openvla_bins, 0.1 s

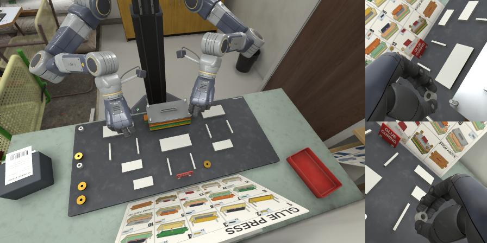R -191 30 607, -5 54 84, 33 80 -50, 9, tips 16 34 124, 24 59 125, 6 57 125, -10 43 56, -22 42 51. L 46 -43 643, -5 54 84, 26 -80 54, 9, tips 15 -33 124, 25 -56 126, 6 -58 125, -10 -43 56, -22 -42 51. Base. Camera 654, 5 -53 -84

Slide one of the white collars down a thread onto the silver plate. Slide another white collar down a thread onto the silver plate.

133 115 133 128 120 115 0 128 128 128 128 128 128 128 128 128 128 128 128 128 128 128 126 126 131 128 130 133 0 128 128 128 128 128 128 128 128 128 128 128 128 128 128 128 128 128 128
